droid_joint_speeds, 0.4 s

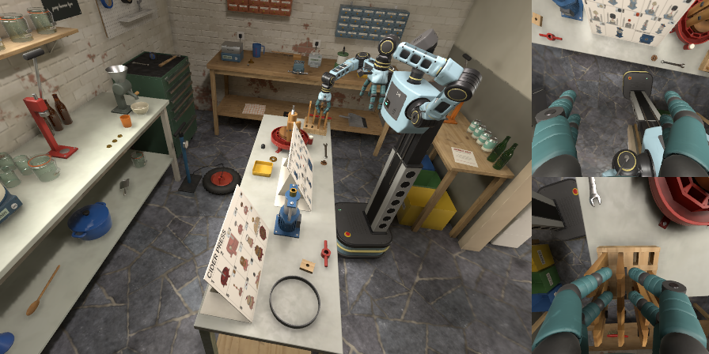R joints 106 78 -117 118 -92 78 -128, 402 -333 176, 0 0 -100, 97 -23 0, 21, tips 19 -18 131, 19 19 131, -19 19 131, -19 -19 131. L joints -4 140 35 97 -36 102 -58, 368 257 534, 0 0 -100, 0 -100 0, 112, tips 19 66 131, 19 -66 131, -19 -66 131, -19 66 131. Torso joints 812. Base. Camera 875 1337 1022, -5 -75 -66, -100 2 6

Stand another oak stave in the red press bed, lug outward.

[-0.01, 0.00, 0.00, 0.00, 0.00, 0.00, 0.00, 0.81, 0.000, 0.000, 0.000, 0.000, 0.000, 0.000, 0.000, 0.000, 0.000, 0.000, 0.000, 0.000, 0.00, 0.00, 0.00, 0.00, 0.00, 0.00, 0.00, 0.00, 0.000, 0.000, 0.000, 0.000, 0.000, 0.000, 0.000, 0.000, 0.000, 0.000, 0.000, 0.000, 0.000, 0.000, 0.000, 0.000]
